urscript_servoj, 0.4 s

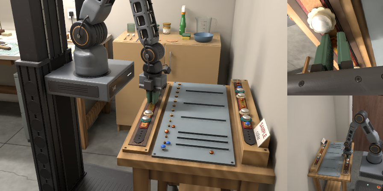R joints 10 25 140 0 15 88, 343 -48 29, 1 0 -100, 99 -14 1, 11. Torso joints 526. Base. Camera 654 -1089 528, -29 87 -41, 95 32 -1
servoj([0.1673, 0.4293, 2.4453, 0.0022, 0.2628, 1.5399])
rq_move(226)
set_torso([0.526])
set_base([0.000, 0.000, 0.0000])

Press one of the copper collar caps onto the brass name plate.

servoj([0.1684, 0.4218, 2.4519, 0.0023, 0.2640, 1.5387])
rq_move(186)
set_torso([0.525])
set_base([0.000, 0.000, 0.0001])
